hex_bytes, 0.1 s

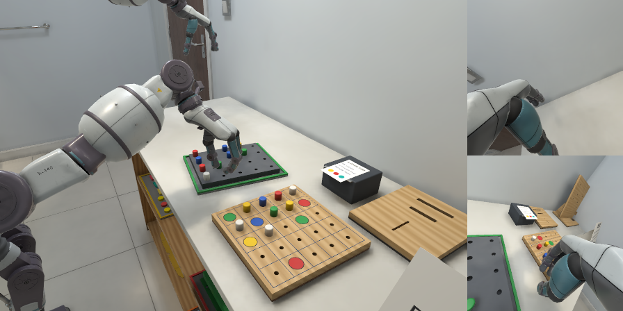R -43 396 705, 0 100 1, 86 0 -50, 22, tips 21 37 153, 33 79 155, 9 79 154. L -139 172 1278, 0 100 0, -77 0 -64, 119, tips 22 14 152, 30 -130 154, 6 -130 154. Camera 512, -1 47 88, 100 3 0

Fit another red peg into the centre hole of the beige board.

8937028088057F57C3D028008008008008008008008008007FF800800800800800000800800800800800800800800800
